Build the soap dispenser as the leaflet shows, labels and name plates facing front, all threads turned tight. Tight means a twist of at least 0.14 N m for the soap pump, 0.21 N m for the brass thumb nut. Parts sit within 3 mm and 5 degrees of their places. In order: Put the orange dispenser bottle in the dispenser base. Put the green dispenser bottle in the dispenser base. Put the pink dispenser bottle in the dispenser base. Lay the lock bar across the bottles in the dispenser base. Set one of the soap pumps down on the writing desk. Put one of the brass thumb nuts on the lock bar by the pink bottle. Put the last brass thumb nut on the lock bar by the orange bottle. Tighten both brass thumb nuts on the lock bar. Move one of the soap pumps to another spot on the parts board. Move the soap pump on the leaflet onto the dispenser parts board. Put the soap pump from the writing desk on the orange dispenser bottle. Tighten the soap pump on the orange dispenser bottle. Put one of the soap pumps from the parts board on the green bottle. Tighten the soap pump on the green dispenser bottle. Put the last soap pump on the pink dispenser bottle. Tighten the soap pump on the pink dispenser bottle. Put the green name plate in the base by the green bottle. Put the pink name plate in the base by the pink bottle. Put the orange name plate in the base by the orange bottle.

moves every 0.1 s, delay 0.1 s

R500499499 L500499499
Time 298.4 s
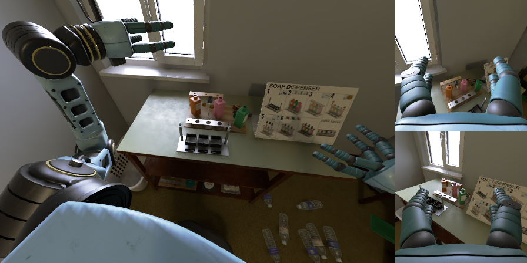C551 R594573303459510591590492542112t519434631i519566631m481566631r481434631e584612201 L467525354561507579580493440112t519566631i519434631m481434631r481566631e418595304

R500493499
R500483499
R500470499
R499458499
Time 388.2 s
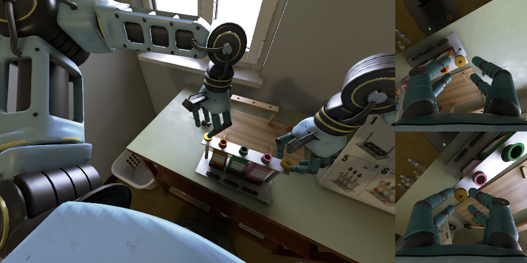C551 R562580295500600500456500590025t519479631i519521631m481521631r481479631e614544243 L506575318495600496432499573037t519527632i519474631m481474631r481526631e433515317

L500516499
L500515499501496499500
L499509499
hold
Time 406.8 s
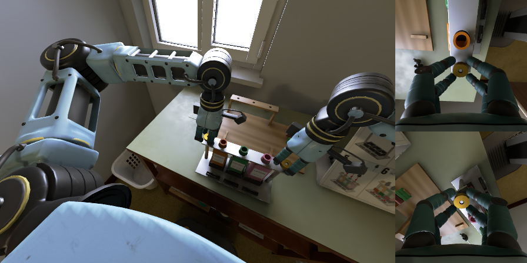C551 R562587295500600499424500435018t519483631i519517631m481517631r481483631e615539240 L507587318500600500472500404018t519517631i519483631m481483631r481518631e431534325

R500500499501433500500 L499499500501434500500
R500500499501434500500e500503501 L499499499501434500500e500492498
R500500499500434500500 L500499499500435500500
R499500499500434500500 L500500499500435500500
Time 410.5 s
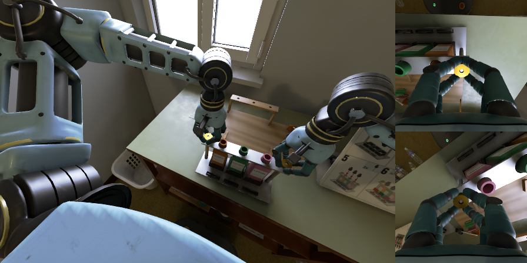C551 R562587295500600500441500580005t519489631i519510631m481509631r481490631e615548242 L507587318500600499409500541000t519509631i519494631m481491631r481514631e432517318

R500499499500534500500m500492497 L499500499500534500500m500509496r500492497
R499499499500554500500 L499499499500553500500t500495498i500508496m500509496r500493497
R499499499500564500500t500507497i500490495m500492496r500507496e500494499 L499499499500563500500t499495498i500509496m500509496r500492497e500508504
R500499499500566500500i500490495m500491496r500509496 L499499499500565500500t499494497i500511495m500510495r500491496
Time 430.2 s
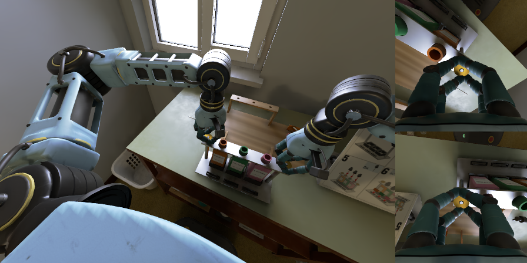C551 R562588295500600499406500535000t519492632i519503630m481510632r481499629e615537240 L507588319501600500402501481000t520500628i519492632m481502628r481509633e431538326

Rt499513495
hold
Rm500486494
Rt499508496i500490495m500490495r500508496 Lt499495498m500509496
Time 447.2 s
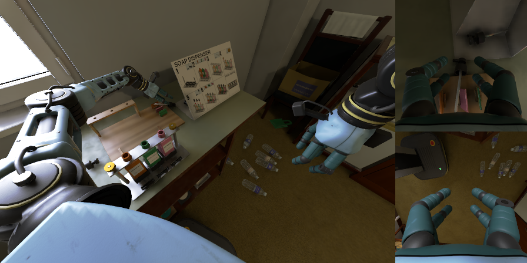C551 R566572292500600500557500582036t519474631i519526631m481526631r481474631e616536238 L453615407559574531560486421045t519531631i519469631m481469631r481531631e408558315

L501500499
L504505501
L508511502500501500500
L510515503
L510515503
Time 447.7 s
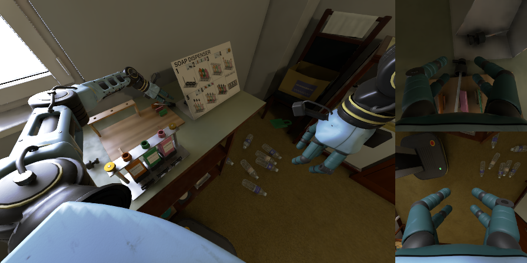C551 R566572292500600500557500582036t519474631i519526631m481526631r481474631e616536238 L454616407559574531559486421045t519531631i519469631m481469631r481531631e409559316

L509512502500500500500
L507509501
L504506500
hold
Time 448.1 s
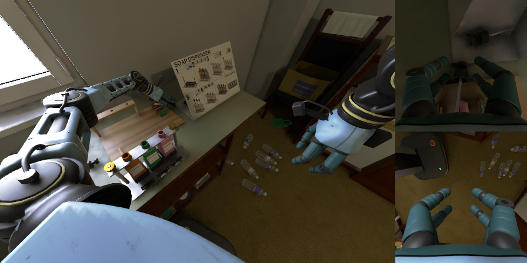C551 R566572292500600500557500582036t519474631i519526631m481526631r481474631e616536238 L457622409560574530559485421045t519531631i519469631m481469631r481531631e413561318

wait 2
L500498499
hold
Lt500495500i500505500m500505500r500495500
hold
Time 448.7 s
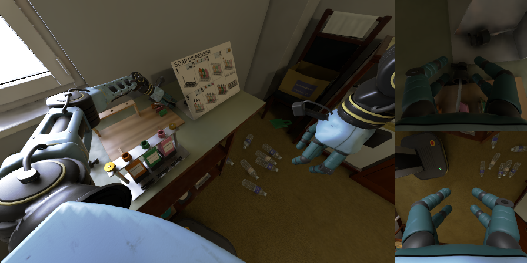C551 R566572292500600500557500582036t519474631i519526631m481526631r481474631e616536238 L457622409559574530559485421045t519531631i519469631m481469631r481531631e414562319

Lt500495500i500505500r500495500
Lt500495500i500505500m500505500r500495500
Lt500495500i500505500m500505500r500495500
Lt500499500i500502500m500502500r500499500
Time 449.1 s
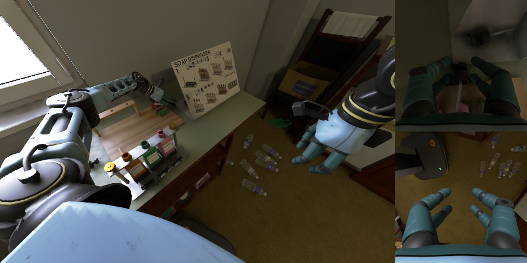C551 R566572292500600500557500582036t519474631i519526631m481526631r481474631e616536238 L457622409559574530559485421033t519524631i519475631m481475631r481525631e414562319

Lt500497499i500505499m500505499r500495499
Lt500494498i500509497m500510497r500490497
Lt500492497i500512496m500513496r500486496
Lt500494498
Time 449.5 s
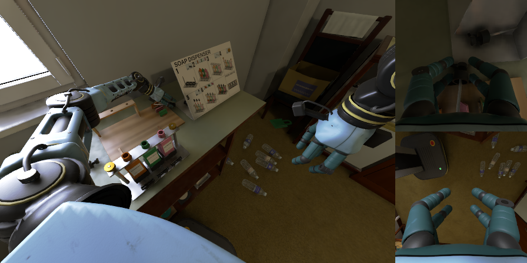C551 R566572292500600500557500582036t519474631i519526631m481526631r481474631e616536238 L457622409559574530559485421021t519519630i519482630m481477631r481523631e414562319

Lt500504501i500495502m500501500r500499500
Lt500506503m500501501r500499501
Lm500502501r500498500
Lt500502501r500497500
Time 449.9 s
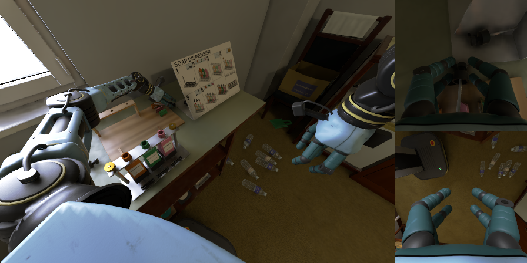C551 R566572292500600500557500582036t519474631i519526631m481526631r481474631e616536238 L457622409559574530559485421023t519520631i519481630m481476631r481524631e414562319

L500493498m500504500r500496500
L500483498
L495472492501498500500r500496499e483484493
L487465482502494500500m500505499r500495499
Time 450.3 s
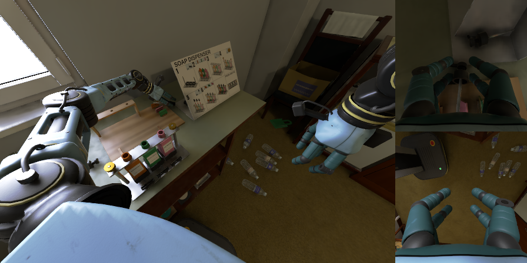C551 R566572292500600499557500582036t519474631i519526631m481526631r481474631e616536238 L457619409559574531559486421026t519521631i519479631m481477632r481524632e413561318

L477461472502489499500
L471459464503487498500r500495498
L467462459504485498500m500506498
L465469455504484498500r500494498
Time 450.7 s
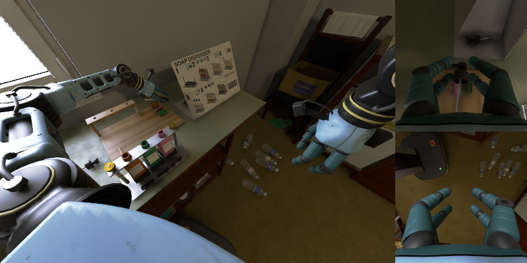C551 R566572292500600499557500582036t519474631i519526631m481526631r481474631e616536238 L449605399555573541569488429026t519521631i519479631m481477632r481523632e398553307

L462479453504483498500
L460489450504482498500m500506498
L459499450505481499500m500507498r500493498e476494433
L459507450505481499500e483494432
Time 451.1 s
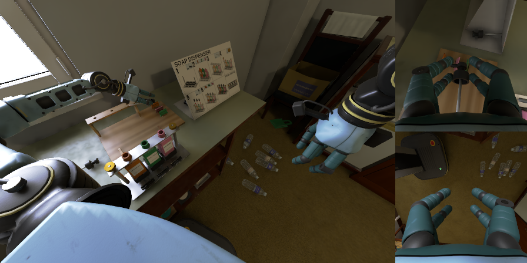C551 R566572292500600499557500582036t519474631i519526631m481526631r481474631e616536238 L435599383545569557583490446026t519521631i519479631m481477631r481523631e384550284

L461517452504482498500e490493438
L464528455504483498500m500507498r500492498e496491448
L468533460503485499500e499493457
L473532465503488499500m500508498e501500464
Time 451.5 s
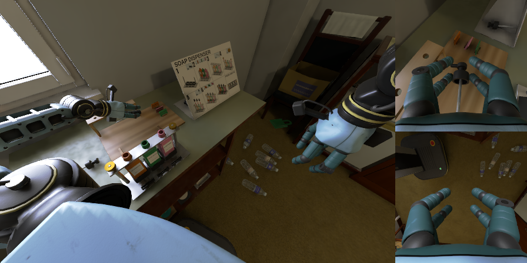C551 R566572292500600499557500582036t519474631i519526631m481526631r481474631e616536238 L421606367532564570593492466026t519521631i519479631m481477631r481523631e379548262

L480528473502491499500r500491498
L487524482501494499500
L494520490501497500500
L497518496
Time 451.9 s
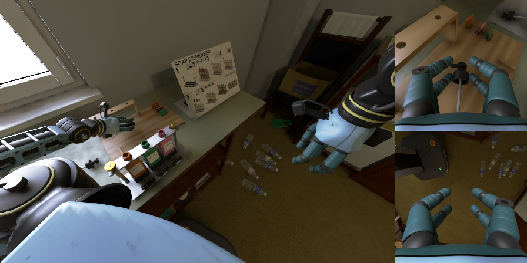C551 R566572293500600500557500582036t519474631i519526631m481526631r481474631e616536238 L414615358525562575597491476026t519521631i519479631m481477631r481523631e380549251

L499513498m500509497r500490497
L500507499
hold
Lm500510497
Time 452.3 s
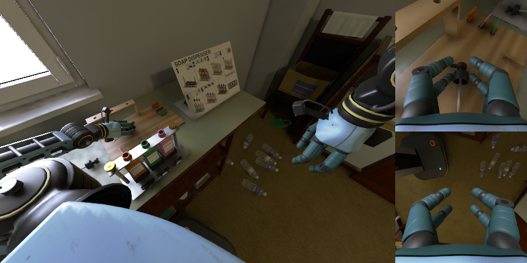C551 R566572293500600500557500582036t519474631i519526631m481526631r481474631e616536238 L413620358524562575597491476026t519521631i519479631m481477631r481523631e380553250

Lr500490497
hold
Lr500489497
hold
L499500499m500511497
hold
Lr500488497
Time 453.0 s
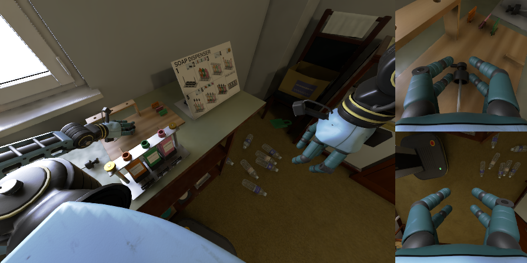C551 R566572293500600500557500582036t519474631i519526631m481526631r481474631e616536238 L413620358524562575597492476026t519521631i519479631m481477631r481523631e380553251

hold
Lm500512497
hold
Lt500506500i500493500m500506498r500494497
Lt500515500i500485500m500495499r500504498
Lm500493499r500506499
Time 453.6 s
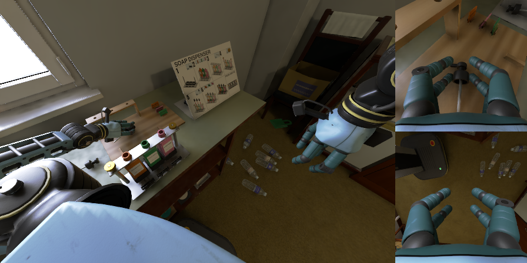C551 R566572293500600500557500582036t519474631i519526631m481526631r481474631e616536238 L413620358524562575597492476028t519522631i519478631m481478631r481523631e380553251

Lm500491499r500508499
Li500496500m500491500r500509500
Lm500493501r500508501
hold
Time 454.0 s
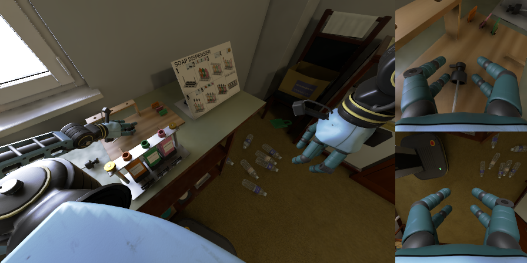C551 R566572293500600500557500582036t519474631i519526631m481526631r481474631e616536238 L413620358524562575597492476054t519536631i519465631m481469630r481530630e380553251

hold
L499490493
L499480489m500499500
L505471493500502499500
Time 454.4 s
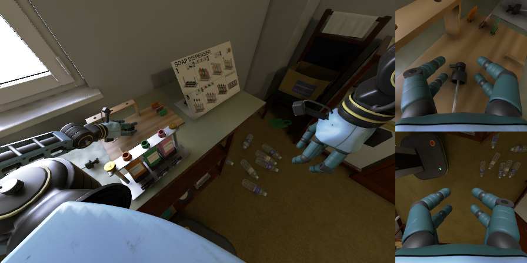C551 R566572293500600500557500582036t519474631i519526631m481526631r481474631e616536238 L413620357524562575597492476055t519536631i519465631m481465631r481535631e380552250

L516468502501505498500
L528471517502509497500
L537476529503511497500e497497533
L543482536504512497500
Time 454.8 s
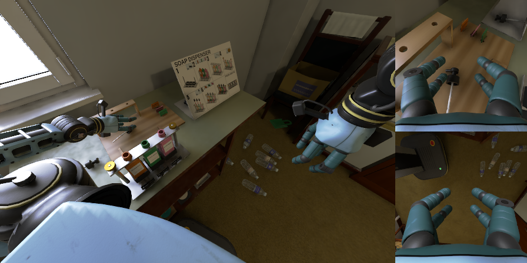C551 R566572293500600500557500582036t519474631i519526631m481526631r481474631e616536239 L417609358529561574595490471055t519536631i519465631m481464631r481535631e380543252

L545487537504512497500
L546492537504512496500
L546496538503512496500
L546499538504512496500
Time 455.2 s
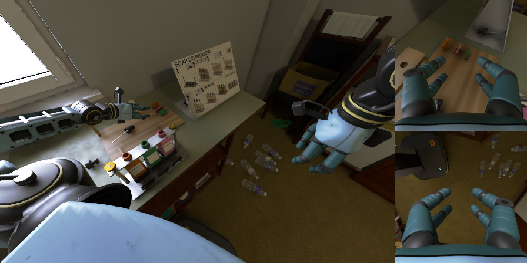C551 R566572292500600500557500582036t519474631i519526631m481526631r481474631e616536238 L433604371542557571589488457055t519536631i519465631m481464631r481535631e380546268

L546502539504512496500
L545507538504512497500
L544512537504512497500
L540515534504511497500
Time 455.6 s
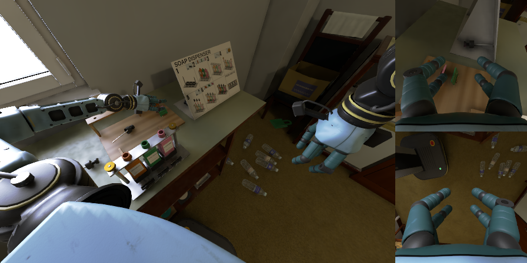C551 R566572292500600500557500582036t519474631i519526631m481526631r481474631e616536238 L450605386555552565581485443055t519536631i519465631m481464631r481535631e385551287

L535516531503509497500
L528514524503507498500
L521510517502505499500
L511506509
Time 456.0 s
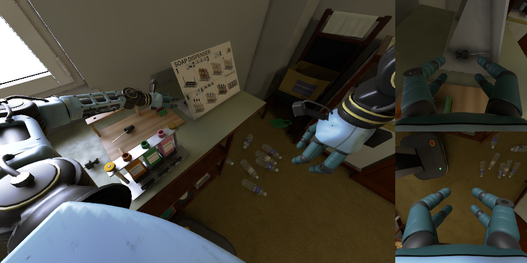C551 R566572292500600500557500582036t519474631i519526631m481526631r481474631e616536238 L463611397565548559572484433055t519536631i519465631m481464631r481535631e394555302

hold
hold
hold
hold
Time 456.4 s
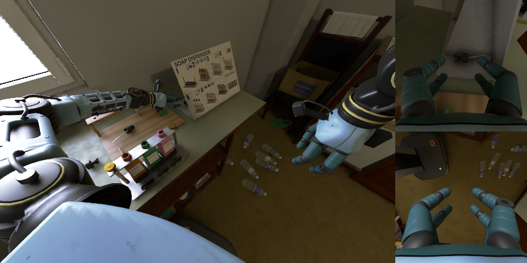C551 R566572292500600500557500582036t519474631i519526631m481526631r481474631e616536238 L466612400567547558571485431055t519536631i519465631m481464631r481535631e397557305

L507503504
L513507509
L518510514
L520511516
L520511516
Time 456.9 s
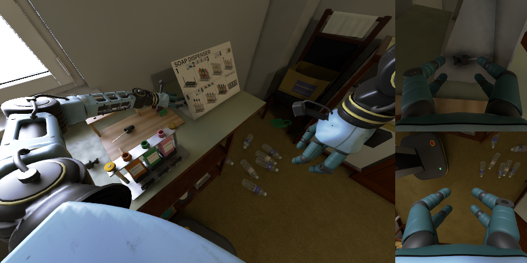C551 R566572292500600500557500582036t519474631i519526631m481526631r481474631e616536238 L470615403567547558571485431055t519536631i519465631m481464631r481535631e400559309

L519510514
L516509512
L514508510
L511506509
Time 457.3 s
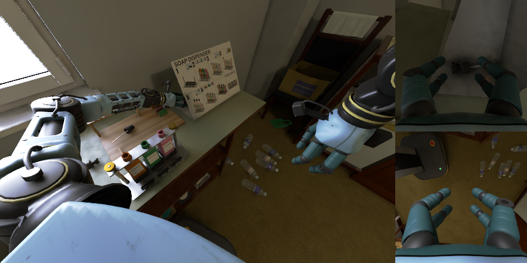C551 R566572292500600500557500582036t519474631i519526631m481526631r481474631e616536238 L476619409567547558570485431055t519536631i519465631m481464631r481535631e407563314

L509504507
L506502503
hold
hold
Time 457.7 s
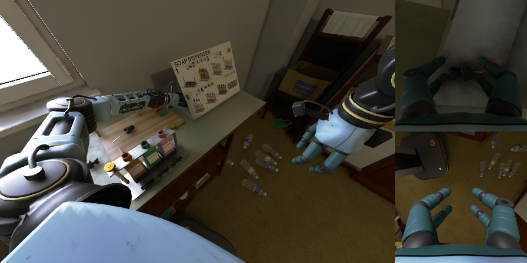C551 R566572292500600500557500582036t519474631i519526631m481526631r481474631e616536238 L480621412567547558571485431055t519536631i519465631m481464631r481535631e412565317

hold
hold
Lt500495500i500505500m500505500r500495500
hold
L500499499t500495500i500505500m500505500r500495500
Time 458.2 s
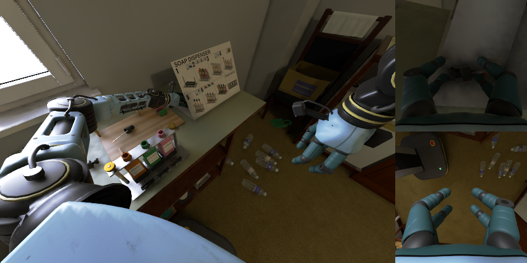C551 R566572292500600500557500582036t519474631i519526631m481526631r481474631e616536238 L480621412567547558571485431054t519535631i519465631m481465631r481535631e412565317

Lt500495500i500505500m500505500r500495500
Lt500499500i500502500m500502500r500498500
Lt500495499i500507499m500507499r500493499
Lt500497500i500503500m500503500r500498500
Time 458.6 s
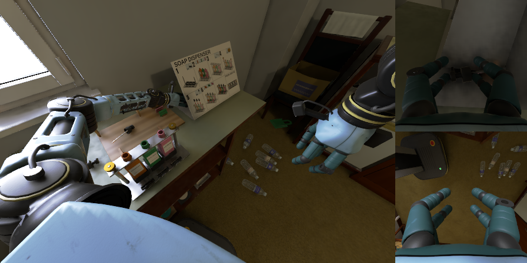C551 R566572292500600500557500582036t519474631i519526631m481526631r481474631e616536238 L480621412567547558571485431042t519529631i519471631m481470631r481529631e412565317

Lt500497499i500504499m500505499r500495499
Lt500495499i500507498m500510498r500491498
Lt500501500i500499500m500502500r500498500
hold
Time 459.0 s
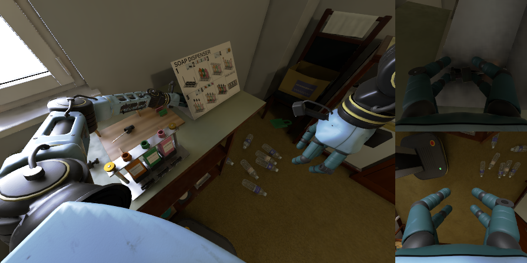C551 R566572292500600500557500582036t519474631i519526631m481526631r481474631e616536238 L480621412567547558571485431033t519525630i519476630m481472631r481527631e412565317

hold
L495497498i500498501m500502500
L489495497m500503500
L483492494r500497500
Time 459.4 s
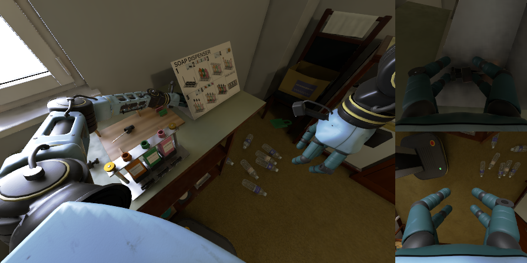C551 R566572292500600500557500582036t519474631i519526631m481526631r481474631e616536238 L479621412567547558571485431037t519527631i519474631m481472631r481528631e411565317

L480490491
L476488488m500503499
L474487486m500504499
L472486483r500497499
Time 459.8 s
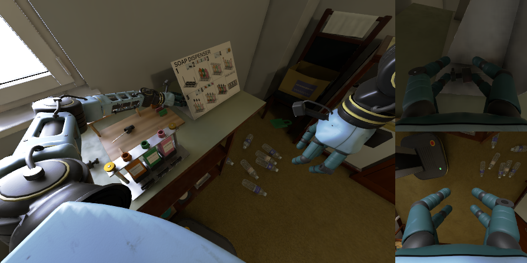C551 R566572292500600500557500582036t519474631i519526631m481526631r481474631e616536238 L473618409566547558571485431038t519527631i519473631m481472632r481528631e406562313

L470484481r500496499
L469482479
L468480477500500499500m500504499
L468476474499497499500
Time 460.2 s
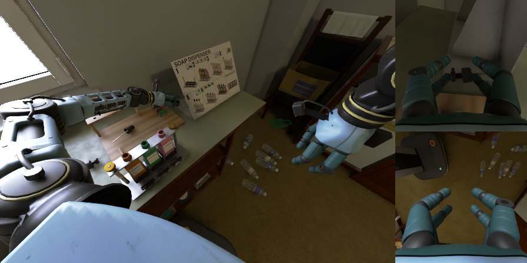C551 R566572292500600499557500582036t519474631i519526631m481526631r481474631e616536238 L462613403566547558571485431038t519527631i519473631m481472631r481528631e397558306

L467473470497493499500r500496499
L463474465495489500500r500495499
L460481461494486500500m500505499
L459494460494485500500
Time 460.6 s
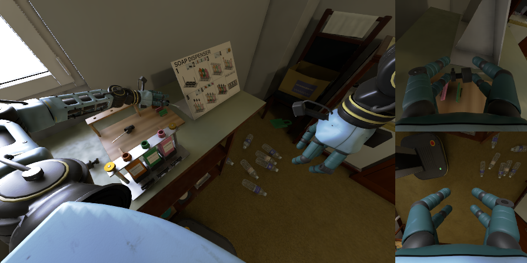C551 R566572292500600499557500582036t519474631i519526631m481526631r481474631e616536238 L450605393562548562576483437038t519527631i519473631m481472631r481528631e387552292

L460508460494485499500
L467519466494487499500
L474525474495490499500
L484526484497494500500r500495499
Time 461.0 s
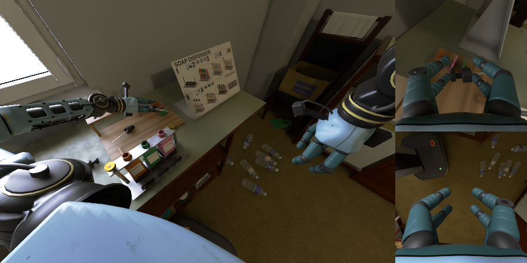C551 R566572292500600500557500582036t519474631i519526631m481526631r481474631e616536238 L435606379550552569586479454038t519527631i519473631m481472631r481527631e382544277

L492523491m500506499
L498515496r500494499
L500507498
hold
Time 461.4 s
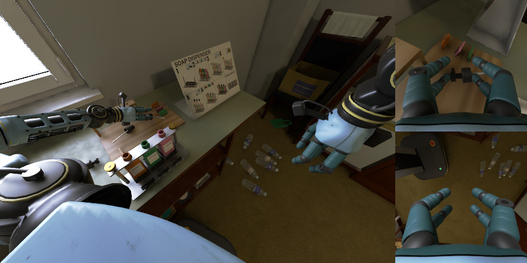C551 R566572292500600500557500582036t519474631i519526631m481526631r481474631e616536238 L431614375546554570588477459038t519527631i519473631m481473631r481527631e381546275

hold
hold
L500503499m500507499
L500507499
L500509499
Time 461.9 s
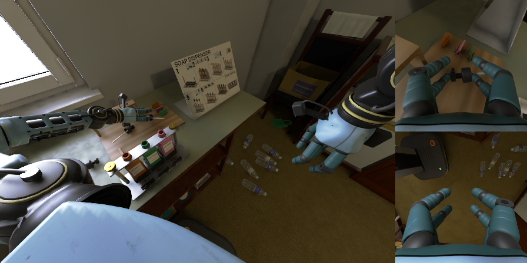C551 R566572292500600500557500582036t519474631i519526631m481526631r481474631e616536238 L431615375546554570588477459038t519527631i519473631m481473631r481527631e381547275

L500509499
L500506499r500493499
hold
hold
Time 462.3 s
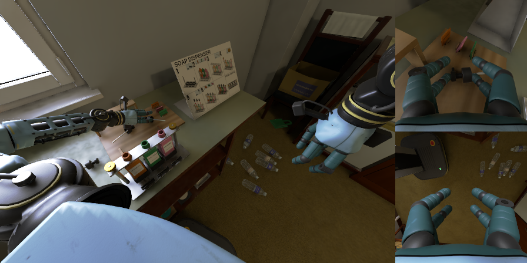C551 R566572292500600500557500582036t519474631i519526631m481526631r481474631e616536238 L431618375546554570588477459038t519527631i519473631m481473631r481527631e381550275

hold
Lt500506500i500494500m500500499r500499499
Lt500508500i500491500m500496499r500503499
Lm500494499r500504499
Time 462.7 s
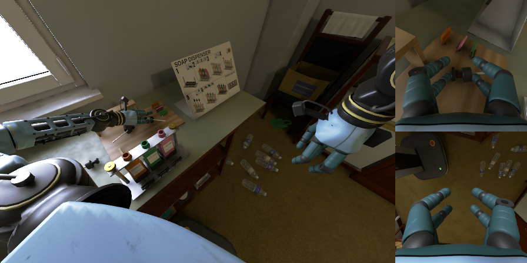C551 R566572292500600500557500582036t519474631i519526631m481526631r481474631e616536238 L431619375546554570588477459040t519528631i519472631m481473631r481528631e381550276

Lm500494499r500505500
Lm500495500r500505500
Lm500496501
Lr500503500
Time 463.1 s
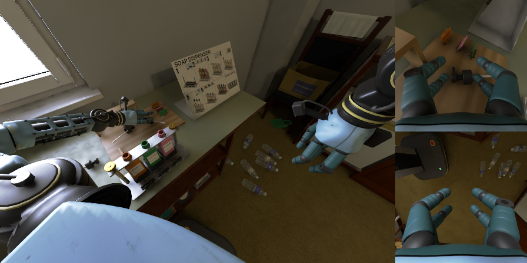C551 R566572292500600500557500582036t519474631i519526631m481526631r481474631e616536238 L431619375546554570588477459054t519535631i519465631m481467630r481533631e381550275

hold
hold
L497491494
L494482489
L491471485
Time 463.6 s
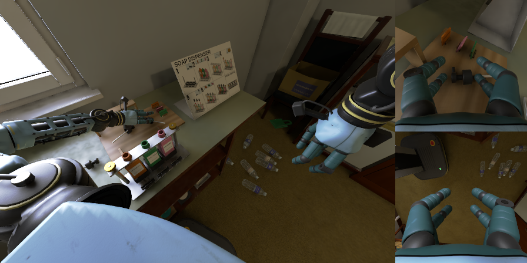C551 R566572292500600500557500582036t519474631i519526631m481526631r481474631e616536238 L431618375546554570588477459054t519535631i519465631m481464631r481535631e381549275

L491463485
L494458490
L497457495
L500463498
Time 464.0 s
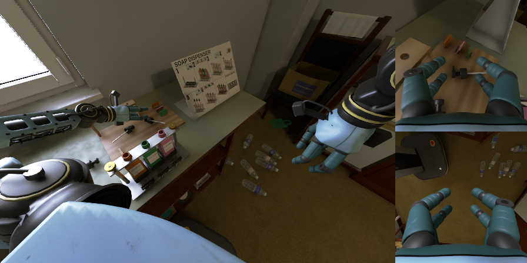C551 R566572292500600500557500582036t519474631i519526631m481526631r481474631e616536238 L428606370546554570589478459054t519535631i519465631m481464631r481535631e380542267

L501472499
L501483499
hold
hold
